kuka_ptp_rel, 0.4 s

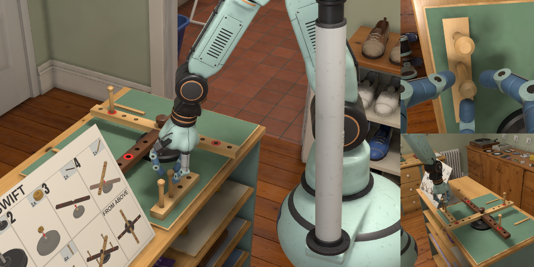R joints -23 9 137 -8 17 63, 325 140 954, 17 7 -98, 83 -55 10, 30, tips 0 -23 147, 20 12 147, -20 11 147. Torso joints 291. Base. Camera -315 1208 1863, 39 -74 -54, -88 -48 2

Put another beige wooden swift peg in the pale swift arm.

PTP_REL {A1 0.07, A2 1.66, A3 0.28, A4 -0.97, A5 -1.92, A6 0.95}
GRIP(27.4)
SET_thumb({thumb_x 0.0, thumb_y 2.6, thumb_z 0.0})
SET_index({index_x -2.6, index_y -1.6, index_z -0.1})
SET_middle({middle_x 2.7, middle_y -1.5, middle_z -0.1})
